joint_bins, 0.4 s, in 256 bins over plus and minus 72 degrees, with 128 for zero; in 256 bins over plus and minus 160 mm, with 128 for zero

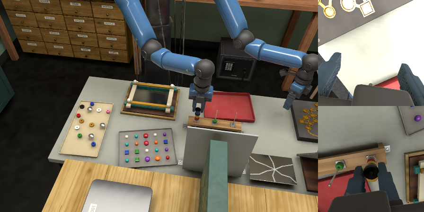R joints -32 33 79 -1 -112 51, 548 71 169, 0 -1 -100, -33 -94 1, 24. L joints 35 34 71 1 -104 0, 548 530 136, 0 0 -100, 57 -82 0, 94. Torso joints 794. Base. Camera 1338 -245 1078, -67 12 -73, 17 99 0

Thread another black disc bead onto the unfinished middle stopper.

117 142 100 128 141 139 39 128 128 128 128 128 128 255 128 128 128 128
